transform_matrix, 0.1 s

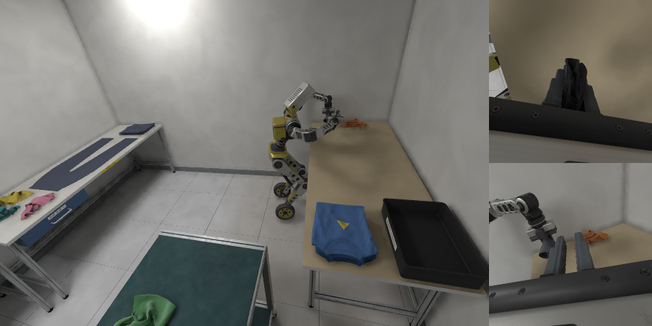R 419 -109 1120, 46 89 0, 89 -46 0, 15. L 432 193 953, 10 -5 -99, 92 -37 11, 19. Base. Camera -172 -1970 1913, -11 84 -54, 99 5 -13
right matrix: 0.003 0.890 0.456 0.419 0.000 -0.456 0.890 -0.109 1.000 -0.002 -0.002 1.120; gripper: 0.015
left matrix: 0.369 0.924 0.100 0.432 0.930 -0.365 -0.049 0.193 -0.009 0.111 -0.994 0.953; gripper: 0.019
base: 0.000 0.000 0.000

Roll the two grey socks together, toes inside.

right matrix: 0.004 0.889 0.458 0.419 0.000 -0.458 0.889 -0.109 1.000 -0.003 -0.002 1.120
left matrix: 0.360 0.932 0.045 0.424 0.933 -0.360 -0.017 0.218 0.000 0.048 -0.999 0.928; gripper: 0.017
